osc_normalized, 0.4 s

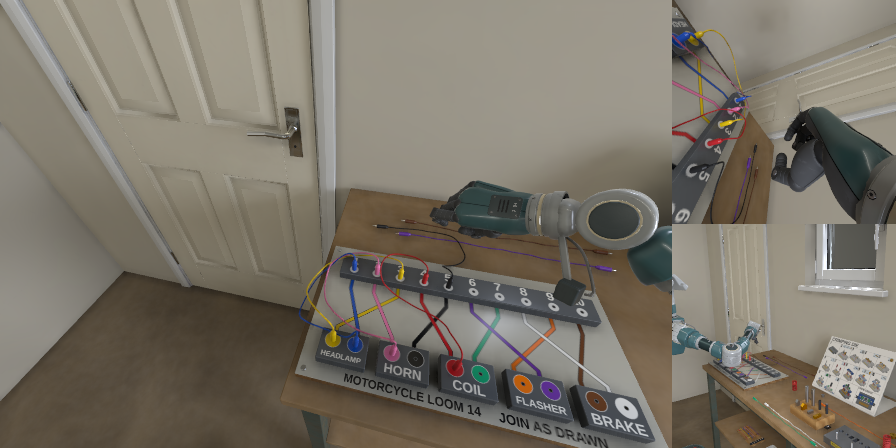R 552 -94 1021, 53 27 -80, -3 95 31, 11, tips 18 29 106, 17 66 108, 6 43 74, -10 40 66, -22 39 59. Base. Camera 133 16 1391, 70 18 -69, 24 -97 0

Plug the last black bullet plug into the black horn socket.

[0.150, 0.119, 0.000, 0.109, 0.300, -0.331, 0.77, 0.000, 0.000, 0.000, 0.000, 0.000, 0.000, 0.000, 0.000, 0.000, 0.000, 0.000, 0.000, 0.000, 0.000, 0.000, 0.000, 0.000, 0.000]
